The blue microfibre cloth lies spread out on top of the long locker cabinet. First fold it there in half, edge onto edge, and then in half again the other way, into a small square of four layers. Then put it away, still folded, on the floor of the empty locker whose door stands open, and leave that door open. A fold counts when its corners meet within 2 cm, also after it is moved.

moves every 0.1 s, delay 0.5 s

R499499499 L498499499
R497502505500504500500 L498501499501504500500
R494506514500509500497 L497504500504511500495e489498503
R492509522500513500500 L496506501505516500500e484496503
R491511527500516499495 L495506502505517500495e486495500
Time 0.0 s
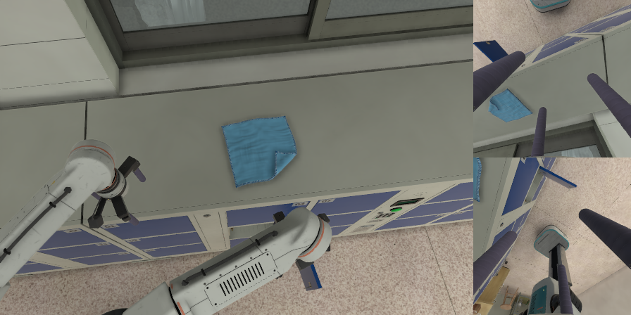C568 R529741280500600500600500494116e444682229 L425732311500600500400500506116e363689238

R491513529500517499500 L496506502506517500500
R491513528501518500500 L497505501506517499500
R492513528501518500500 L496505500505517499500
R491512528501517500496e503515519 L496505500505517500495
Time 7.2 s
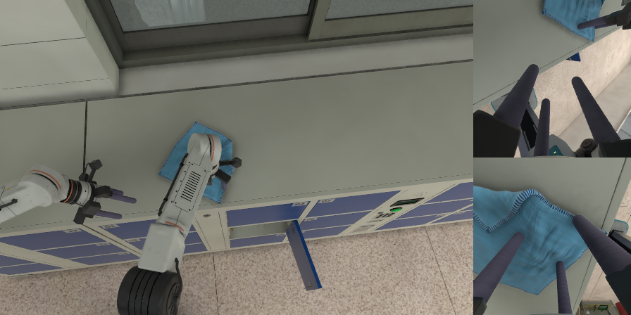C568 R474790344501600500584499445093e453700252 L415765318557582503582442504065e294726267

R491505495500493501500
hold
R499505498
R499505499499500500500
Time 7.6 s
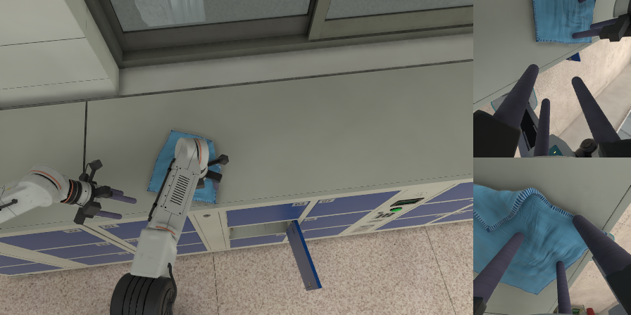C568 R466790341501600501595499468093e451696248 L415765317557582503582443504065e294726267

hold
hold
hold
hold
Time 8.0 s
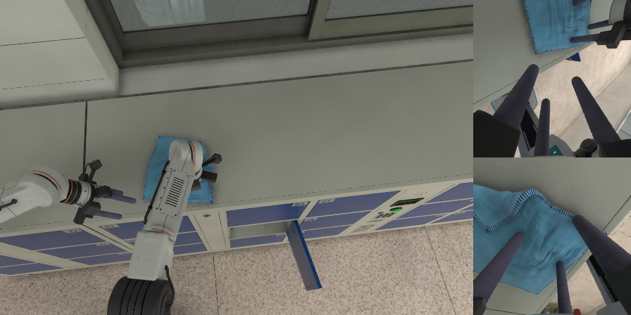C568 R463790340500600501597500477093e450695247 L415765317557582503582442504065e294726267

L501500499
L502499499
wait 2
R499503498 L500500500500500500497
R500495498500500501500 L502502503500501500500
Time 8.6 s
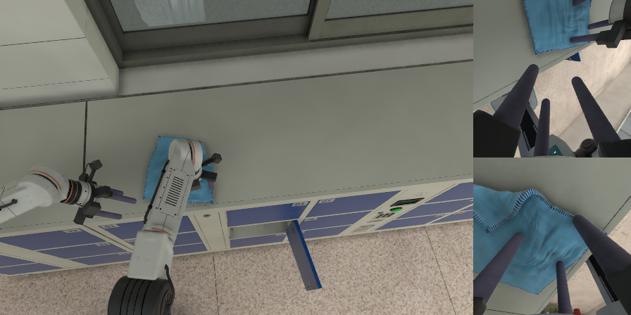C568 R463790340500600500597500477093e450695247 L415765317557582503582442504065e294726267

R500486498500499502490 L504503506
R502480496502498508490 L507504510500502500500
R503480493503497513486 L509505513500503500500
R505485493502496516500 L512508516500503500500
R505490493502496516488 L513509519501503500496
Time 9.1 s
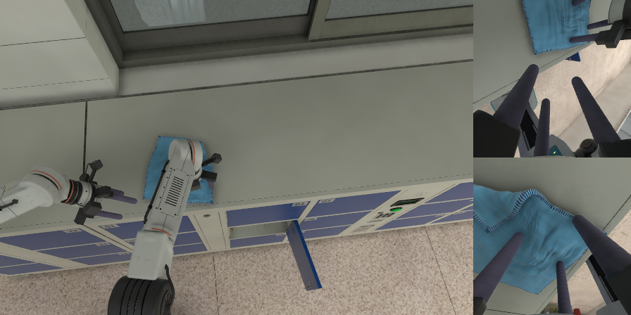C568 R463790340500600500597500477093e450695247 L415765317557582503582443504065e294726267

R504491494502496516500 L513510521500504500500e524515514
R503490493502496516492 L512509520500504500500
R503490492502496516500 L511508517501503500500
R503491492502496516493 L509506513501502500500
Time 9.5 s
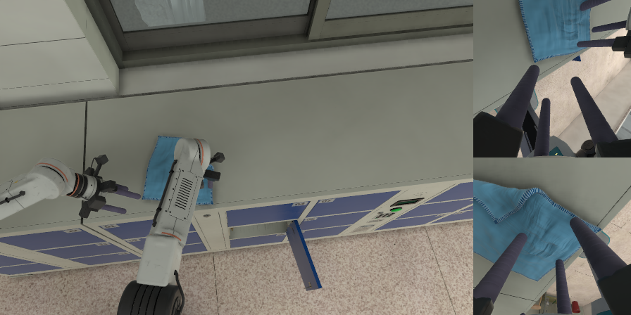C568 R463783339489599502597511480083e457692243 L418768322557582501582443502062e299728270

R503490492503497515500 L506505509500502500500
R503491493502497513500 L504503507500501499497
R501494496501498508500 L501501503
R499498498500499503500 L498499500501500500500
